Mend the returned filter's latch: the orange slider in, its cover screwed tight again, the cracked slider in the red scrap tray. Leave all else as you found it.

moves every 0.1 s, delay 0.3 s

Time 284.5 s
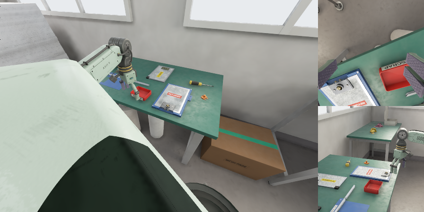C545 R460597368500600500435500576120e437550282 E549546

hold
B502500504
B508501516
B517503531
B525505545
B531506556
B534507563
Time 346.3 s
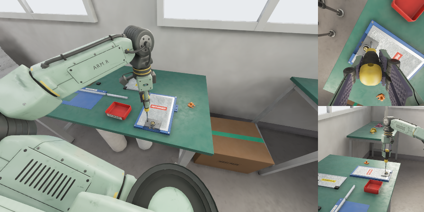C546 R484585336499600501451499587031e424542272 E513547

R499503502499443500500e500499500
R498503501500442499500e499503500
R498503500500443499500e498505500
R498503500500443499500e499502499
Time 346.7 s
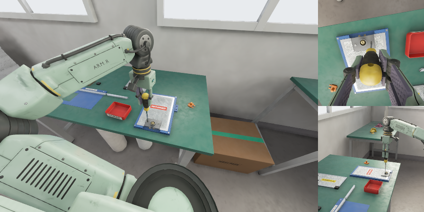C546 R484585337499600500402499519031e424541272 E513547

R498503500499442500500e498504501
R498503500499442500500e499501499
R498503499500442499500e499500496
R498503498500443500500e498504498
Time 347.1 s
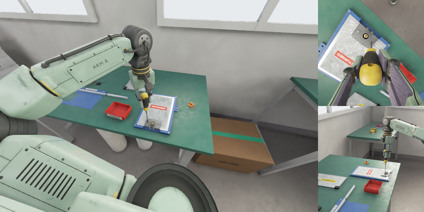C546 R483585337500600500415500448031e424542271 E513547

R499503498500442500500e500499497
R499503498500447500500e499500497
R500503499500466500500
hold
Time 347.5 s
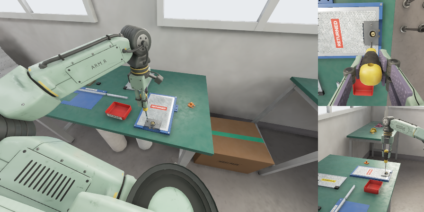C546 R482585337500600500494500400031e424541270 E513547

hold
R500503500500499500500
hold
R500502500
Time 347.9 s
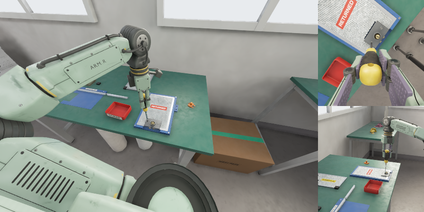C546 R482585336500600500534500406031e424541270 E513547

R500499500
R500496500500503500500
R500496501500523500500
R501498502500545500500
R501500503499554500500e497516512
R501500502500557500500e500508508
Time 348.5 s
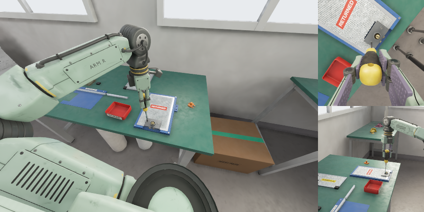C546 R482584336500600500528500404031e423543271 E513547

R502499501500557500500e501500503
R502500501500556500500e502496501
R503500500500557500500e501501503
R503500500500556500500e500501502
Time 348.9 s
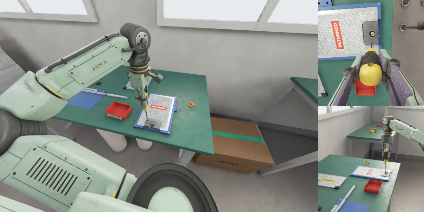C546 R482584337500600500459500409031e422548274 E513547

R502500500500557500500e501498501
R502500499500555500500e500500501
R502500498500556500500e500500500
R501499498500556500500e500500500
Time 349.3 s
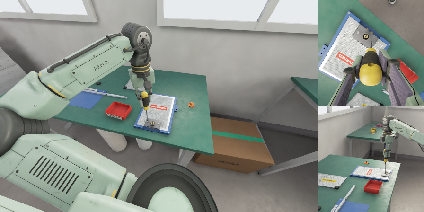C546 R484584338500600500402500482031e423548275 E513547

R501499498500557500500e499501499
R501500498500557500500e500497497
R500500498500556500500e499502499
R500500498500556500500e498503499
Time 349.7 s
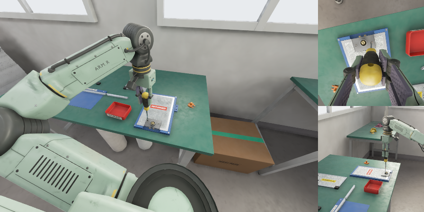C546 R484584337500600500422500562031e423548276 E513547

R499500498500556500500e499498496
R499500498500557500500e499499497
R499500498500556500500e499501498
R498500499500556500500e500498497
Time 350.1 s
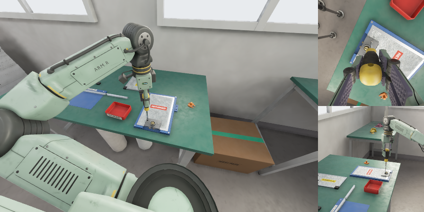C546 R484584336500600500485500599031e423549275 E513547

R498499500500556500500e499498496
R498500500500552500500e499500498
R498504500500532500500
R499506500500507500500
